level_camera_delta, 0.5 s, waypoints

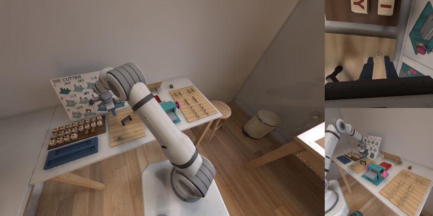R -354 614 498, 0 100 0, -51 0 86, 24. Base. Camera 657, 0 75 66, 100 0 0

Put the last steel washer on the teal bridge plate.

R500524498500500500500
